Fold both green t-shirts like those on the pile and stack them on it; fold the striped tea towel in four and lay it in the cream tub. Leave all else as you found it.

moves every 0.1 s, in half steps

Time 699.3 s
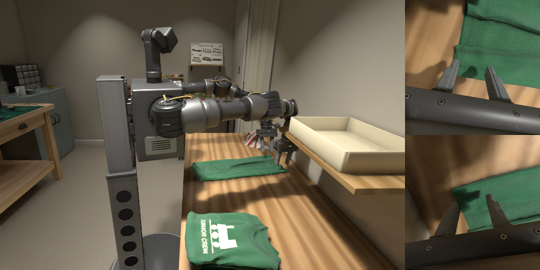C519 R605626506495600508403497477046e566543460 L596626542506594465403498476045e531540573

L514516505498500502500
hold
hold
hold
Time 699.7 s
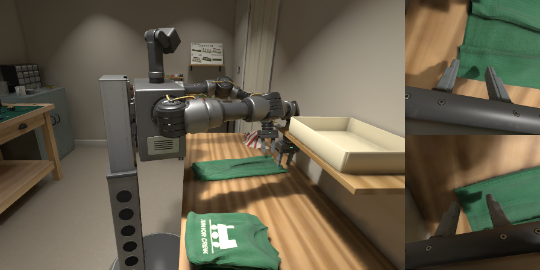C519 R607628506494600508403496476046e566543461 L598627542505593464403497476045e531541573

hold
R512512503500500502500 L512510503500500502500
R516514505 L516514503
R516516507 L516518501500500502500
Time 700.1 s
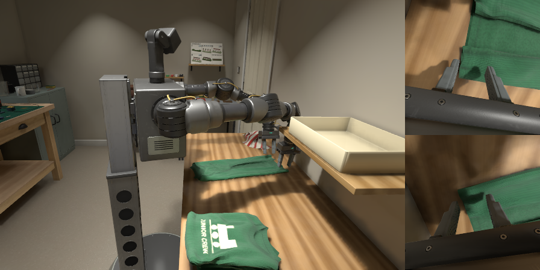C519 R609630507493599508403495476046e565545464 L600629542505593464403496477045e532542570

R514516507 L512518501
R510520505500500502500 L510520501500500502500
R508522502 L508522500500500502500
R504524500498500504500 L504524500500500504500
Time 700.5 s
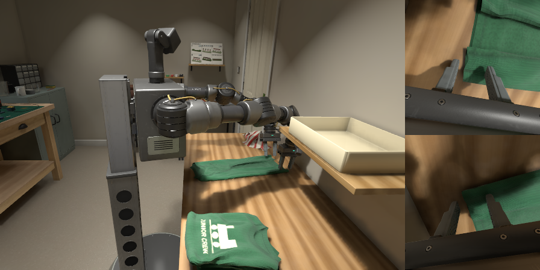C519 R610634508492599508403494476046e561550471 L602633543503593464403494477045e533548565

R502522502 L502522500
R500514502 L500516500
R500506500 L500506500
hold
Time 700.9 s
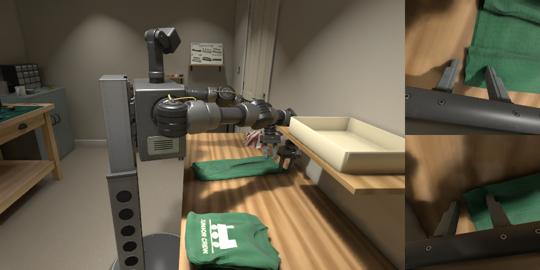C519 R611636508491599507403493477046e559554473 L602636543502593464403493476045e533552562

hold
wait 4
R500500500 L500500502
hold
hold
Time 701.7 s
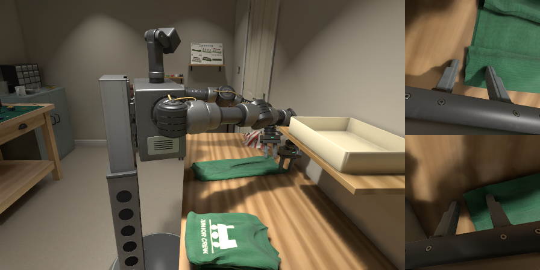C519 R611636508491599507403493477046e559554473 L602636543502593464403493476045e533552563

hold
hold
R500502500 L498502498
R500504500 L498504498
R500506500 L500508496
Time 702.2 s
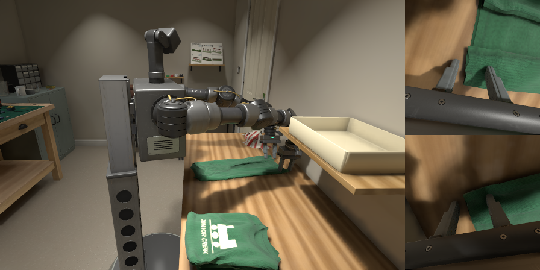C519 R611637508491599507403493477046e559554473 L602636543502593464403493476045e533552563

R498508500 L500508496
R498508500 L500508496
R498508500500500500495 L500506498500500500496
R498508500 L498506498
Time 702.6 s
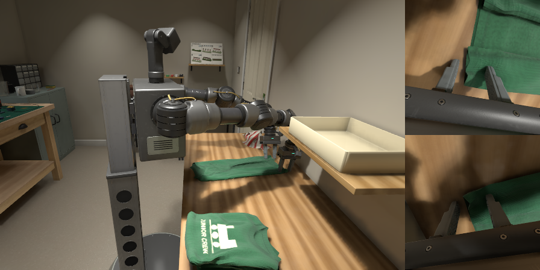C519 R610637508492599507403494477046e559554473 L602637542502593464403493476045e533553562

R496508500500500502490 L496506498500500500491
R494506500 L494506498
R496508500500500500495 L496506498500500500495
R494508500 L494506498
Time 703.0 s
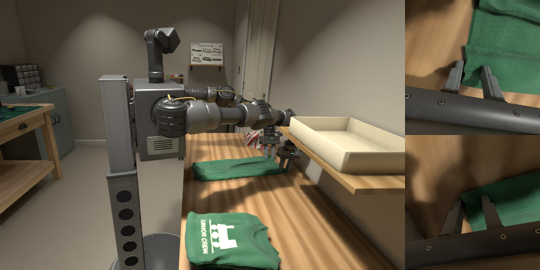C519 R609637508491599507403493477031e560554473 L601636542502593464403493476031e533552563

R494508498500500500495 L496508498500500500495
R494508498 L494508498
R496508498500500500495 L494508498500500500494
R494506500 L494506498
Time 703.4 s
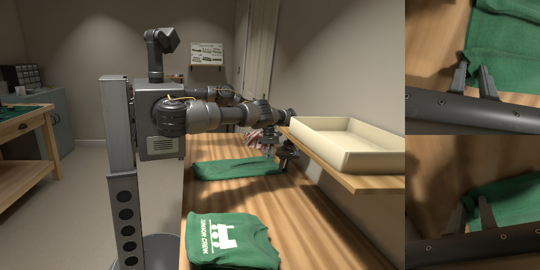C519 R608637507491599507403493477022e561553471 L600636542502593464403493476021e533550565

R496508500500500500495 L494508498500500502496
R494508498500500504500 L494508498500500504500
R494508498500500504494 L494508498498500504494
R494508498500500506500 L494506500498500506500
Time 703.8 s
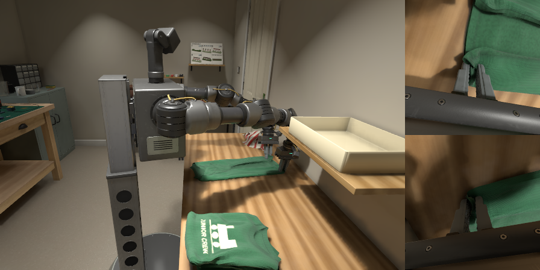C519 R607637507490599507403491477012e561553471 L598636541501593463403491477012e533550565

R496508500498500506496 L494508500500500506495
R496508500
R498508500498500502495 L498508500500500502500
hold
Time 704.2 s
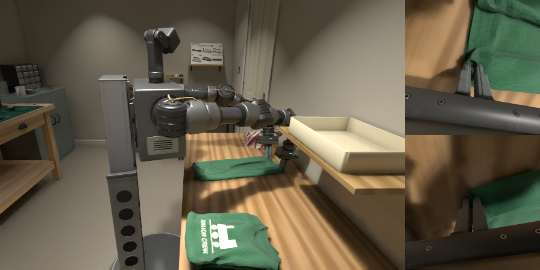C519 R606637507487599506403489477004e560554473 L598636541499593463403489477007e533551564

hold
hold
hold
hold
hold
hold
hold
hold
hold
hold
hold
hold
L500506500
hold
L500508500
hold
hold
hold
R500510500
hold
R500508500
hold
hold
hold
hold
hold
hold
hold
hold
hold
hold
hold
hold
R500510500
hold
R500508500
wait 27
R500502500 L498500500
R500494498502500500500 L498492500
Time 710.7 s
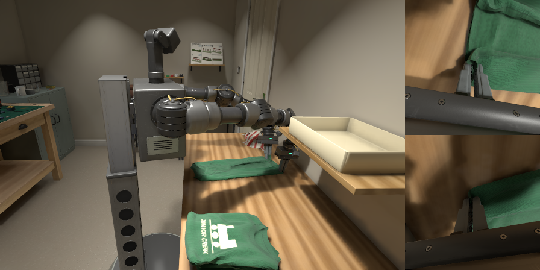C519 R606637507487599505403489477004e560553473 L598636541498593463403489477006e533550565

R498486498 L496484500
R496480498e513476479 L496478500
R494476498e513472481 L494476500
R492476498500500502500e511472483 L492478500500500502495
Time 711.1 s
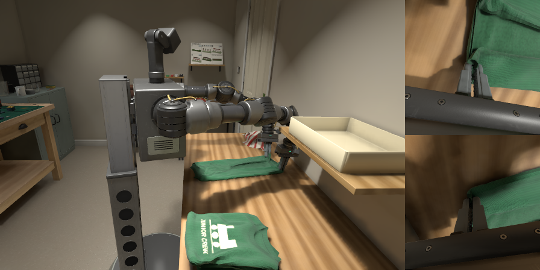C519 R606633507487599506403489477004e562550469 L597632541498593463403489477006e533547567

R492478498e507476486 L492478500
R492480498500500504500e506480492 L492480498
R494486498 L494486498500500502500
hold
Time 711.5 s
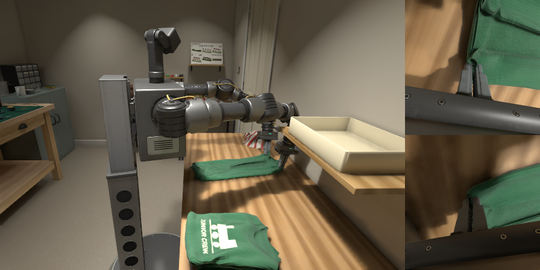C519 R604630506486599506404488476004e563546467 L595629541497593463404488477004e532543569

hold
L500500500
hold
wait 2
R498490500498500500500 L498490500
